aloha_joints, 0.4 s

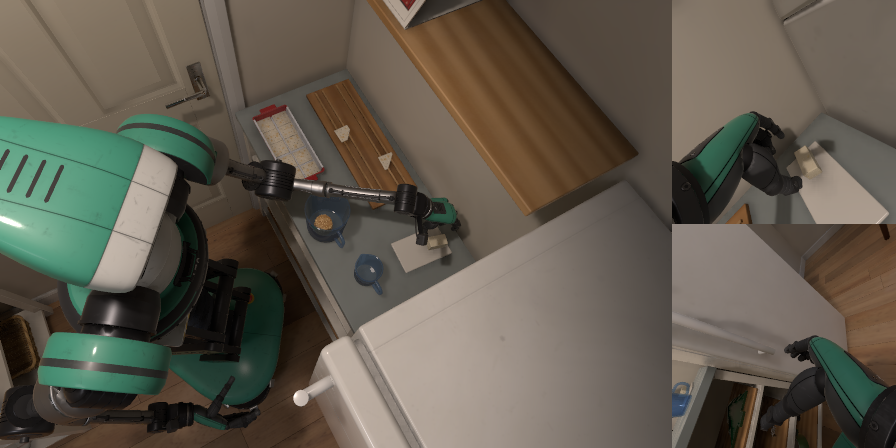R joints -51 16 -1 89 -1 37 113, 186 -235 766, 68 73 -11, 66 -67 -36, 96, tips 15 -12 123, 21 106 124, 4 106 125, -13 107 122, -28 104 102. L joints 40 13 -13 67 5 -59 25, 678 250 950, 16 -5 -99, -96 -25 -15, 44, tips 15 -6 124, 15 -87 125, 6 -43 74, -10 -40 66, -21 -39 60. Torso joints 364. Base. Camera 348 -225 2089, 3 37 -93, 99 9 7
[0.693, 0.220, -0.230, 1.171, 0.085, -1.028, 0.444, 0.46, 0.015, -0.006, 0.124, 0.015, -0.087, 0.125, 0.006, -0.043, 0.074, -0.010, -0.040, 0.066, -0.021, -0.039, 0.060, -0.893, 0.272, -0.016, 1.548, -0.015, 0.652, 1.968, 1.00, 0.015, -0.012, 0.123, 0.021, 0.106, 0.124, 0.004, 0.106, 0.125, -0.013, 0.107, 0.122, -0.028, 0.104, 0.102, 0.364, 0.000, 0.000, 0.000]

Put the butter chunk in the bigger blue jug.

[0.739, 0.207, -0.316, 0.959, 0.028, -0.863, 0.603, 0.46, 0.015, -0.006, 0.124, 0.015, -0.087, 0.125, 0.006, -0.043, 0.074, -0.010, -0.040, 0.066, -0.021, -0.040, 0.059, -0.892, 0.273, -0.016, 1.545, -0.015, 0.654, 1.968, 1.00, 0.015, -0.012, 0.123, 0.021, 0.106, 0.124, 0.004, 0.106, 0.125, -0.013, 0.107, 0.122, -0.028, 0.104, 0.102, 0.365, 0.000, 0.000, 0.000]
